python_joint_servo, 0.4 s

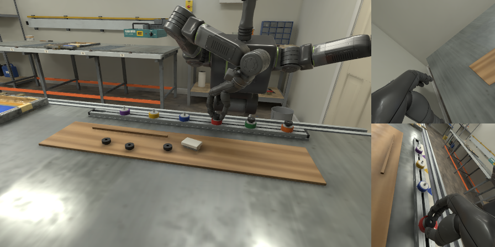R joints 130 5 -119 83 -54 107 8, 472 -76 45, 0 0 -100, -54 -84 0, 20, tips 15 29 124, 24 64 125, 6 63 125, -10 43 56, -22 42 50. L joints 137 60 -71 85 87 -105 24, 504 383 333, 0 0 -100, -100 0 0, 96, tips 15 12 123, 21 -106 124, 4 -106 125, -13 -107 122, -28 -104 102. Torso joints 133. Base. Camera 1186 -51 337, -89 -17 -42, -20 98 2
right.servo_j([2.273, 0.094, -2.070, 1.454, -0.950, 1.863, 0.142])
right.gripper.move(0.020)
right.move_thumb(0.015, 0.029, 0.124)
right.move_index(0.024, 0.064, 0.125)
right.move_middle(0.006, 0.063, 0.125)
right.move_ring(-0.010, 0.043, 0.056)
right.move_little(-0.022, 0.042, 0.050)
left.servo_j([2.392, 1.053, -1.235, 1.492, 1.514, -1.839, 0.427])
left.gripper.move(0.096)
left.move_thumb(0.015, 0.012, 0.123)
left.move_index(0.021, -0.106, 0.124)
left.move_middle(0.004, -0.106, 0.125)
left.move_ring(-0.013, -0.107, 0.122)
left.move_little(-0.028, -0.104, 0.102)
torso.move(0.133)
base.move(0.000, 0.000, 0.000)

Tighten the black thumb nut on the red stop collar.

right.servo_j([2.329, 0.110, -2.039, 1.645, -1.178, 1.811, -0.190])
right.gripper.move(0.027)
right.move_thumb(0.015, 0.025, 0.124)
right.move_index(0.024, 0.069, 0.125)
right.move_middle(0.007, 0.068, 0.125)
right.move_ring(-0.010, 0.044, 0.055)
right.move_little(-0.021, 0.041, 0.051)
left.servo_j([2.401, 1.049, -1.232, 1.486, 1.514, -1.846, 0.425])
torso.move(0.131)
